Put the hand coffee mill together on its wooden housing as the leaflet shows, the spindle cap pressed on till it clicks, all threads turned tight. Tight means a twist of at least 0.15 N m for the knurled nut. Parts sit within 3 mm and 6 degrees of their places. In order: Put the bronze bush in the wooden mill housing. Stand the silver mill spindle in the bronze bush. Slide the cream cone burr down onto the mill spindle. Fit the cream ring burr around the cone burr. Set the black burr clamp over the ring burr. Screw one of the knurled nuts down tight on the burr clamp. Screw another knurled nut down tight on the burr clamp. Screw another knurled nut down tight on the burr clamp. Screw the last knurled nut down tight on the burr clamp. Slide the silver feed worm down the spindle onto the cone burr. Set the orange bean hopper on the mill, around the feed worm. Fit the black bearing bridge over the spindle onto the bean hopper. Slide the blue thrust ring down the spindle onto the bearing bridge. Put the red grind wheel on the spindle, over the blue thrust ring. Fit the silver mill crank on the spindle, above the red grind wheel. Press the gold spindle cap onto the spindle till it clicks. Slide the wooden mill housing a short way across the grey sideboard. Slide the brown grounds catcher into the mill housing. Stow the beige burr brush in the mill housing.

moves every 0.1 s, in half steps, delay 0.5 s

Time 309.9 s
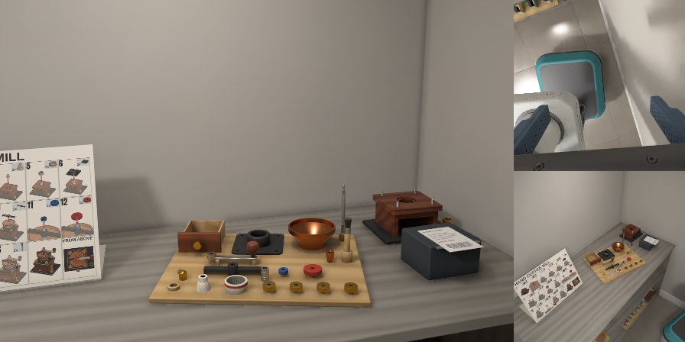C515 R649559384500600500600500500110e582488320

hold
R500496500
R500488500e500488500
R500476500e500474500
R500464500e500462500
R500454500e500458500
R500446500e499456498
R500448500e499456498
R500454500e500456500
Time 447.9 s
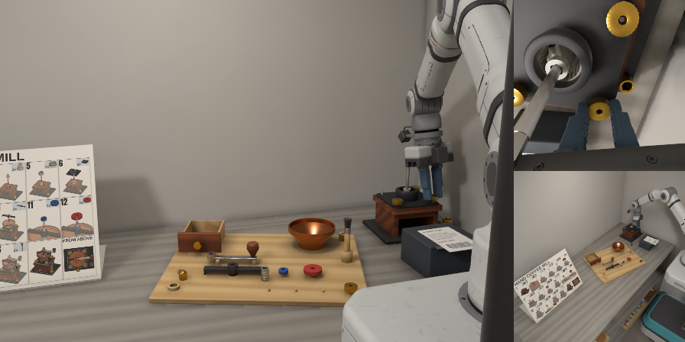C515 R606601542509598482589500545022e591492476

R500500503514500509500
R501498502520500513500
R501498502524500515500
R498500501522500513500
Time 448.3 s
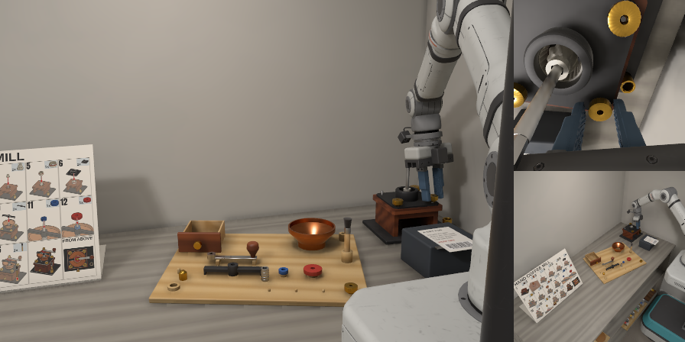C515 R606602542509598482589500545030e591492476

R498500501516496511500
R500498500509468506500
R500500500506436501500
R500500500503422498500
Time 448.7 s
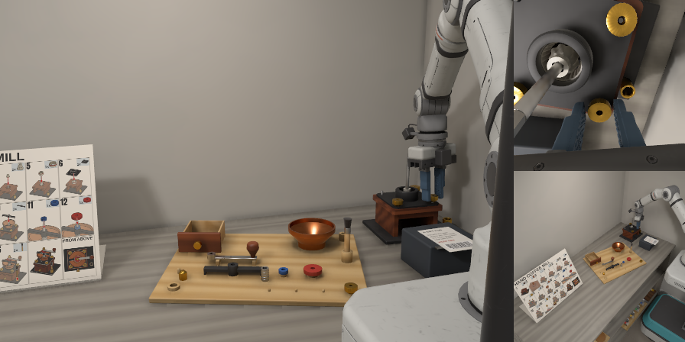C515 R606602543501600495589501545030e594487472

R500500500503424498500
R500500500502452499500
hold
hold
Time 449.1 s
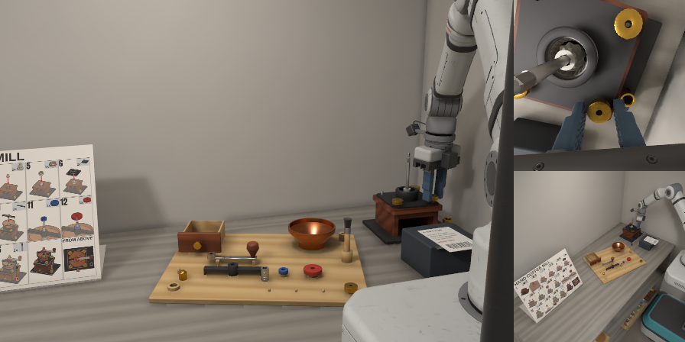C515 R605602543496600502581502559030e595484470

R500500500500500500484
hold
hold
hold
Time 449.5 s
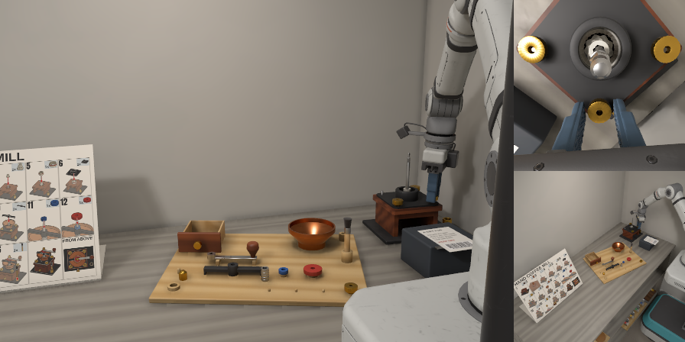C515 R605602543496600502549500587030e595484470

hold
hold
R500498500498542501500
R500498500497584502500
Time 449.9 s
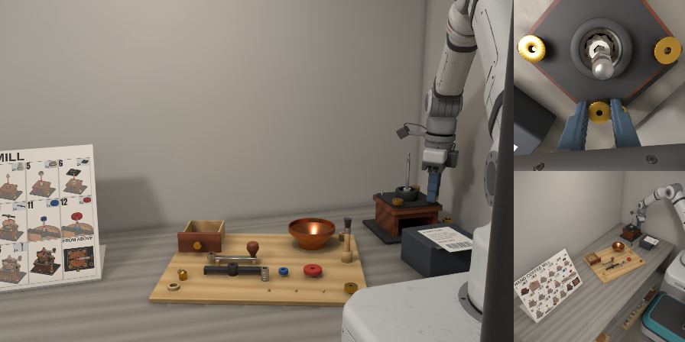C515 R605602543496600502549500587024e595484470

R500498500497600502500
R500498500495602504500
R500498500496602505500
R500498500496602505500
R500498500496602505500
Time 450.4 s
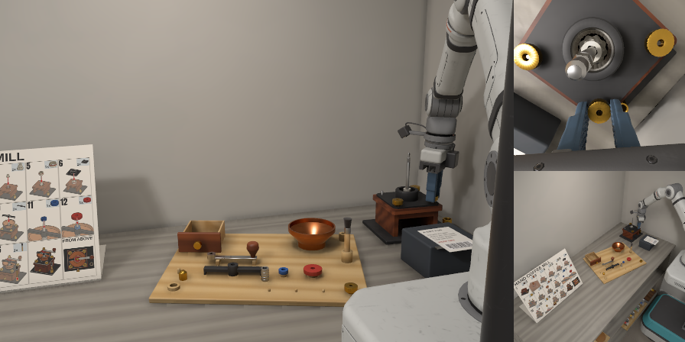C515 R605602543496600503565500576023e595484470

R500498500496602505500
R500498500498602504500
R500498500498604504500
R500498500498604504500
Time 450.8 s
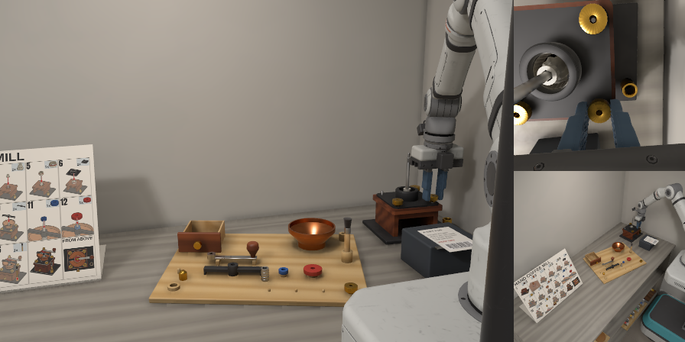C515 R605602543497600502599503511023e595484470

R500498500498602504500
R500498500498602504500
R500498500498602504500
R500498500498602504500
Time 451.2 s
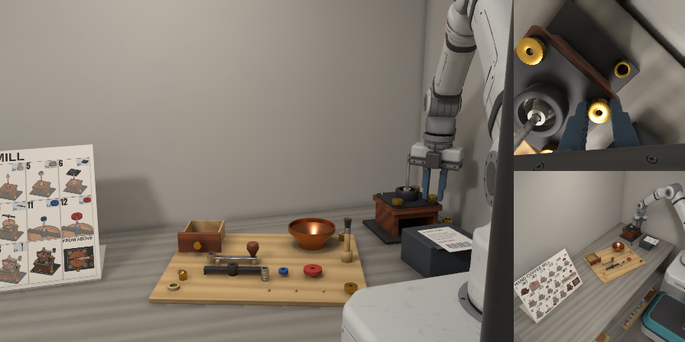C515 R605602543497600502574503433023e595484470

R500498500497602502500
R500498500497602502500
R500498500497602502500
R500498500498602504500
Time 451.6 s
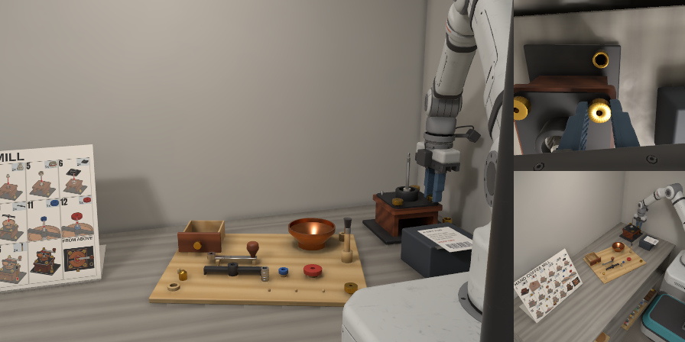C515 R605602543496600502517503402023e595484470

R500498500496602505500
R500498500496604505500
R500498500496596505510
R500498500498560504508
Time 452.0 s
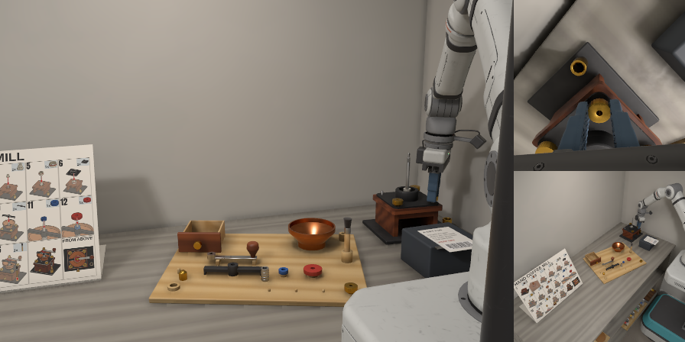C515 R605602543497600503445500416022e595484470

R500500500500522503500
hold
R499500498500494500500
R500498500502458499500
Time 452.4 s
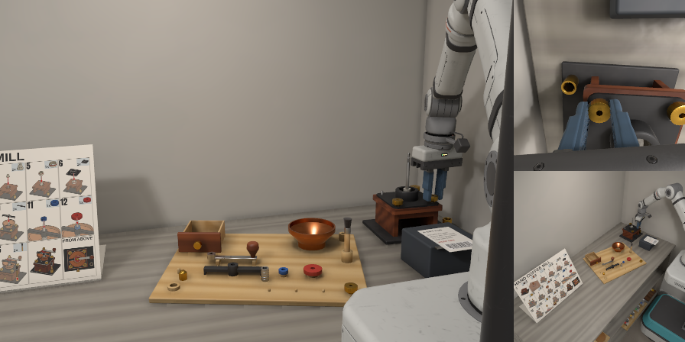C515 R605602543497600503401498484022e595484470

R500500500503420498500
R500500500502402496500
R500500500502398496500
R500500500503398498500
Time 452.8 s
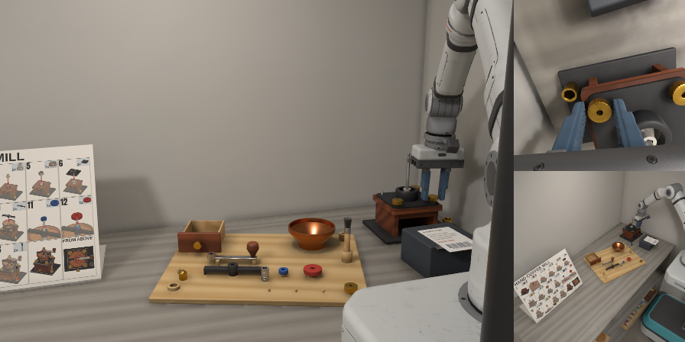C515 R605602543496600503400497492030e595484470

R500500500503398498500
R499500498503398498500
R499500498505398496500
R500498500505398496500
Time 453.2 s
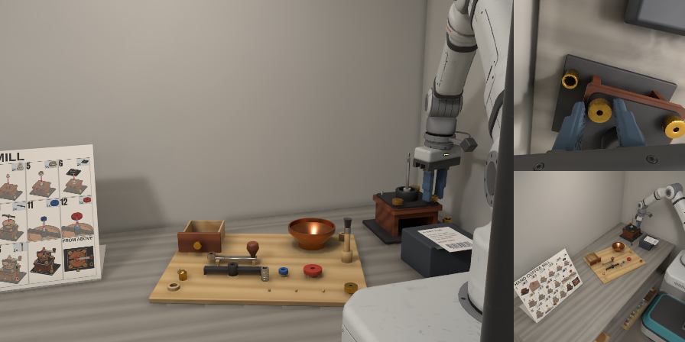C515 R605602543497600503420499441030e595484470

R500498500503398498500
R500500500502398496500
R500500500502398496500
R500500500503396498500
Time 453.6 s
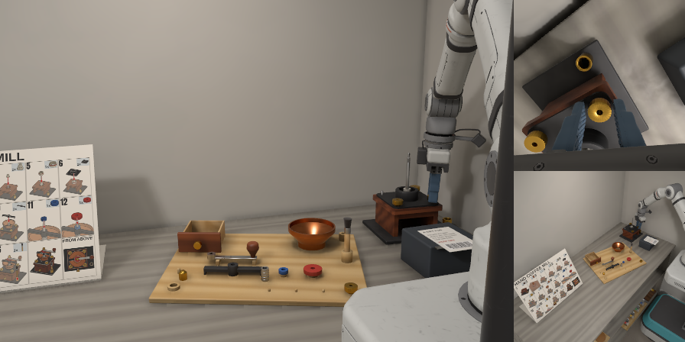C515 R605602543496600502482502402030e595484470

R502500499503396498500
R502500499505398496500
R500498500505398496500
R500498500503398498500
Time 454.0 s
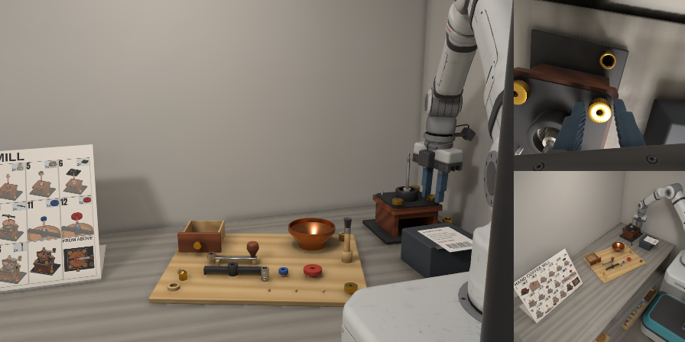C515 R605602543497600502554504416030e595484470

R500500500503398498500
R500500500505398496500
R499500498504398495500
R499498498504398495500
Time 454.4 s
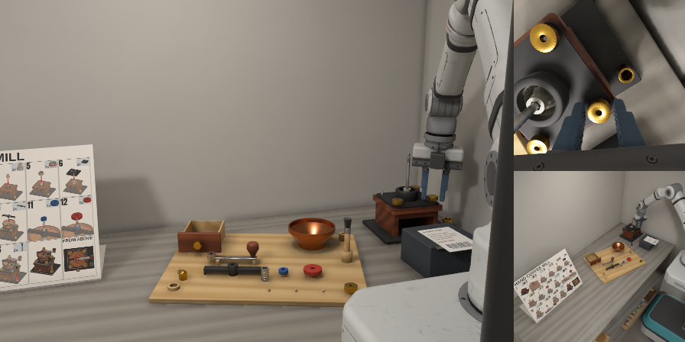C515 R605602543496600503597504476030e595484470

R500500500503404498500
R501500502502440499500
R500500500502478499500
hold
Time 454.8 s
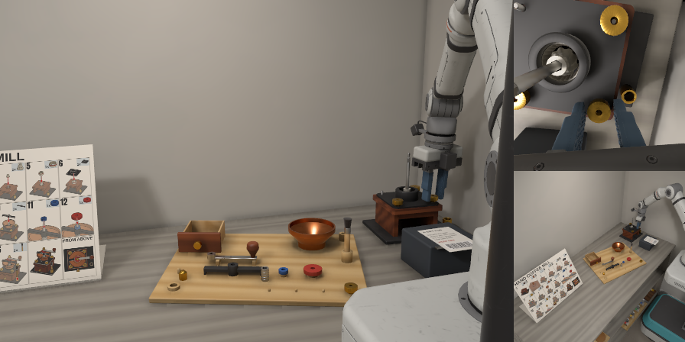C515 R605602543497600503582501557030e595484470

R500498500500500500484
hold
R502500499
hold
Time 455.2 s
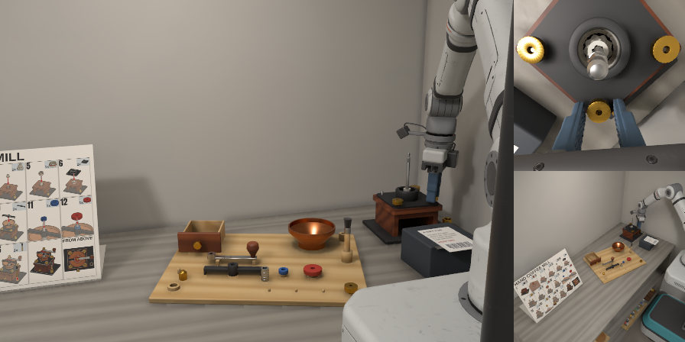C515 R605602543496600502549500587030e595484470

hold
hold
R500500500498542501490
R500500500497584502500
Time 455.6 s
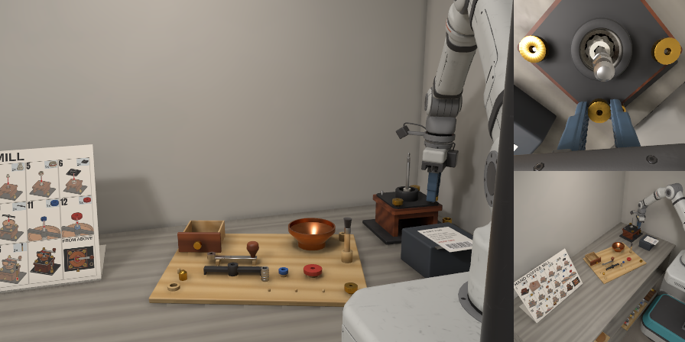C515 R605602543496600503548500588023e595484470

R500500500495602504500
R500500500496602505500
R500500500496602505500
R500500500496602505500
R500500500495602506500
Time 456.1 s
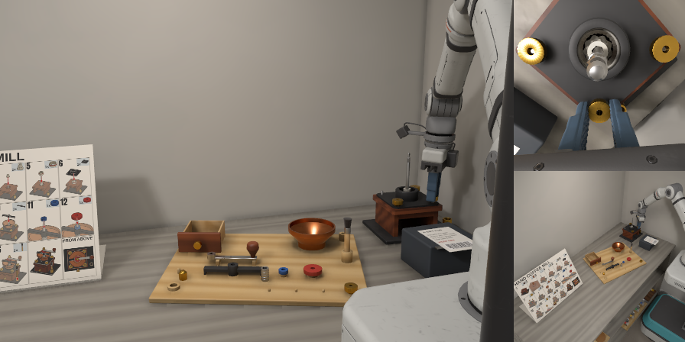C515 R605602543497600503565500576022e595484470

R499500498496602505500
R499500498496602505500
R499500498498602507500
R499500498498604507500
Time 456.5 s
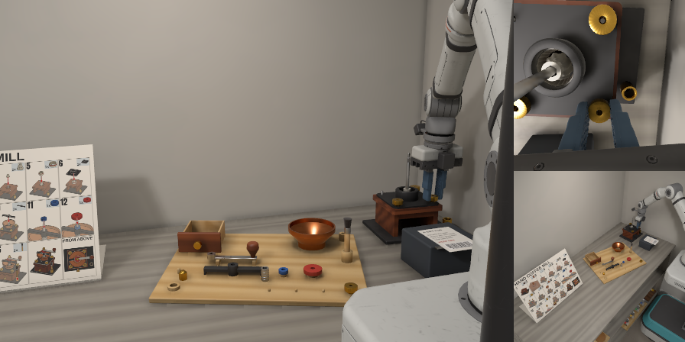C515 R605602543497600503599502511022e595484470

R499500498498604507500
R499500498496602505500
R499500498496602505500
R500500500498602504500
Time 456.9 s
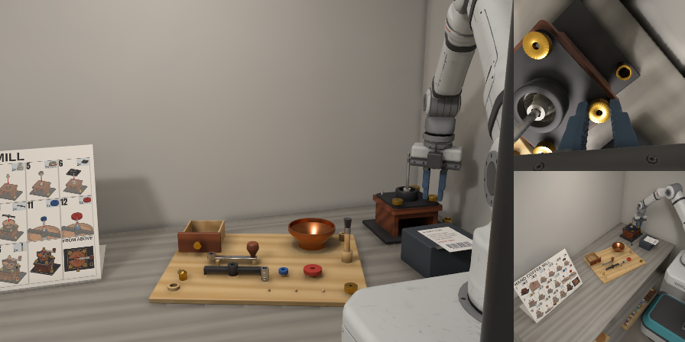C515 R605602543498600502580503441022e595484470

R500500500498602504500
R500500500498602504500
R498498501496602505500
R498498501495602504500
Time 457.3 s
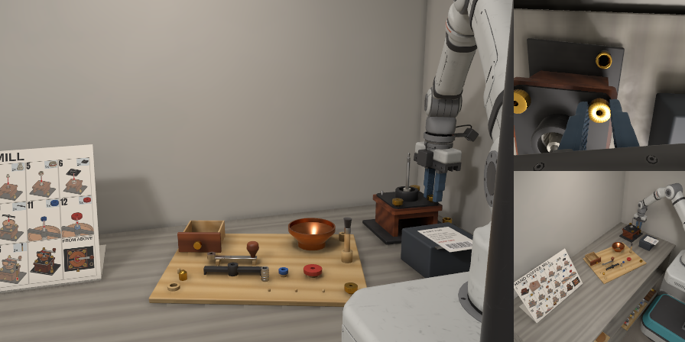C515 R605602543497600502526503404022e595484470

R498498501495602504500
R500500500496602505500
R500500500496596505510
R500498500498562504508
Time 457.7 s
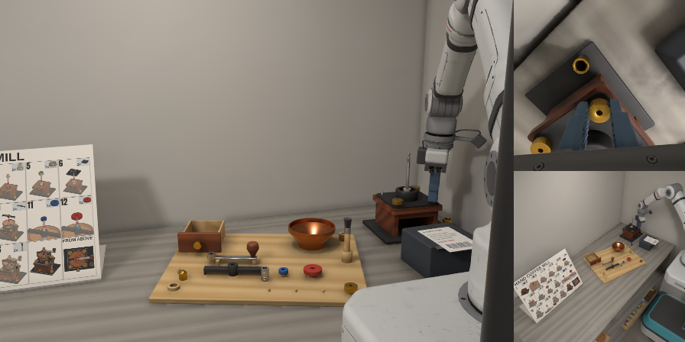C515 R605602543497600503453501411022e595484470

hold
hold
R500500500500494500500
R500500500502458499500
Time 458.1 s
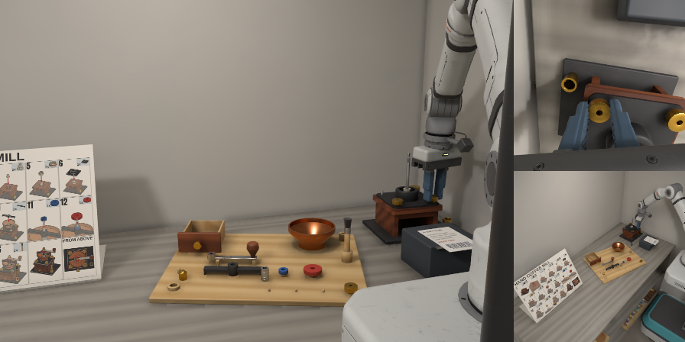C515 R605602543497600503403498476022e595484470

R500500500503420498500
R500500500502402496500
R500500500502398496500
R498500501503396498500
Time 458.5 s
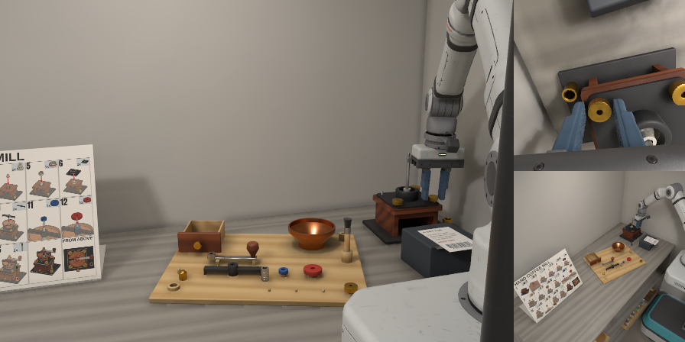C515 R605602543496600503400497494030e595484470

R500500500503398498500
R502500499505398496500
R499500498505398496500
R499498498503398498500
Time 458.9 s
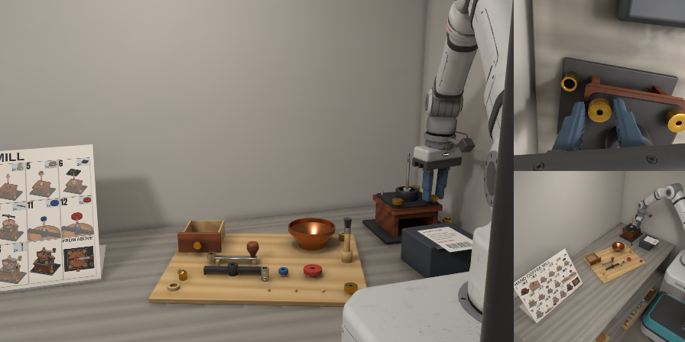C515 R605602543497600502419499441030e595484470

R500498500503398498500
R501500502503398498500
R500500500504398495500
R500500500504398495500
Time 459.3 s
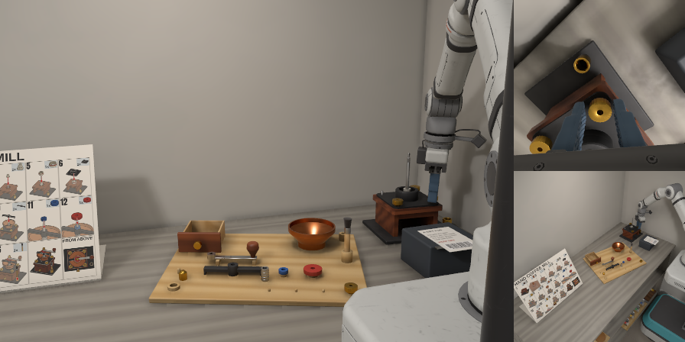C515 R605602543496600503473502404030e595484470

R499500498503398498500
R502500499503398498500
R500500500503398498500
R500498500505396496500
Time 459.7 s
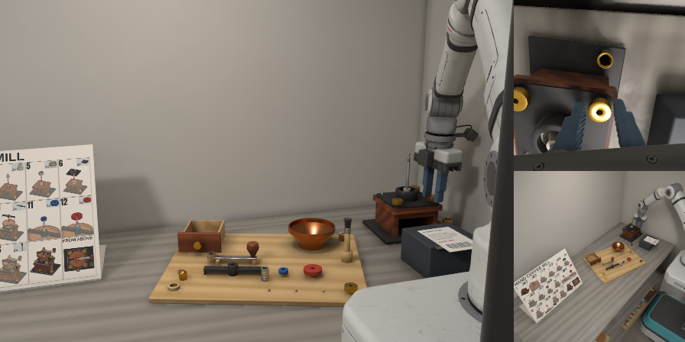C515 R605602543496600503554504416030e595484470

R500498500505396496500
R500500500502398496500
R500500500502398496500
R500500500505398496500
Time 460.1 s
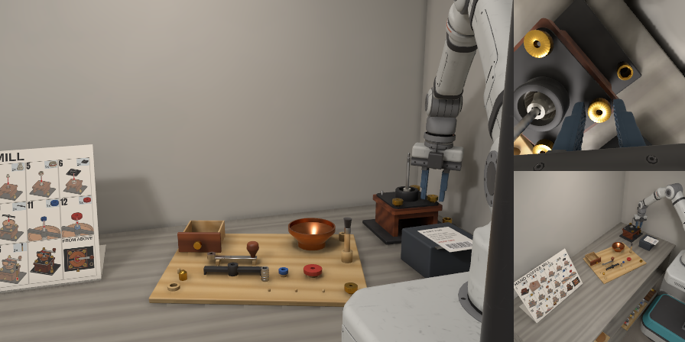C515 R605602543496600503594504467030e595484470

R500498497505406496500
R499498498503440498500
R500500500
R500500500500496500500
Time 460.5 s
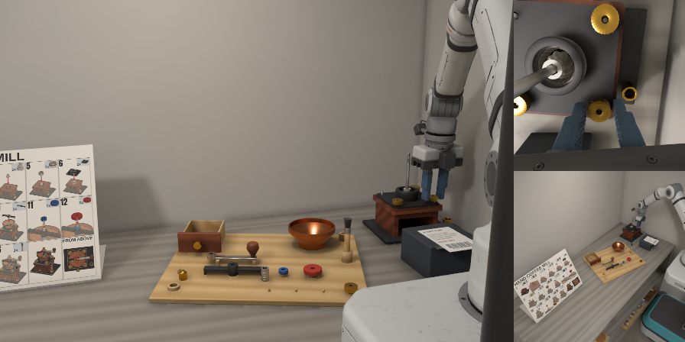C515 R605602543496600502587502549030e595484470

R500500500500500500484
hold
hold
hold
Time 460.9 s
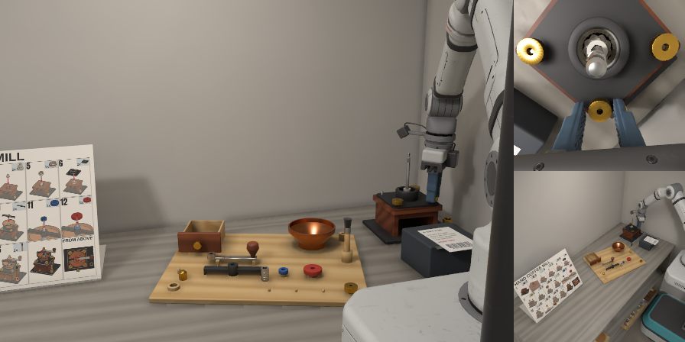C515 R605602543497600503550499587030e595484470

hold
hold
hold
hold
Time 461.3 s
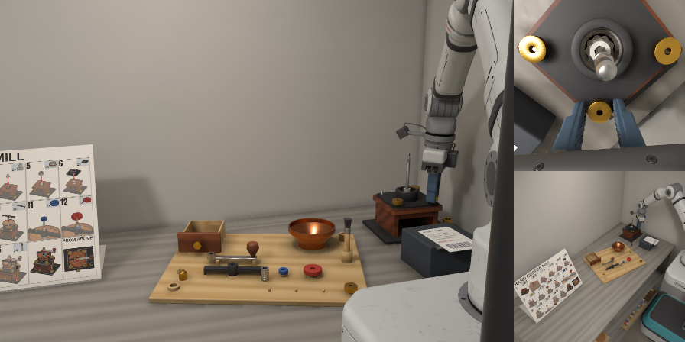C515 R605602543496600503548499587030e595484470

R502498499498542501500
R502498499497584502500
R502498499495600504500
R502498499495602504500
R502500499496602505500
R502500499496602505500
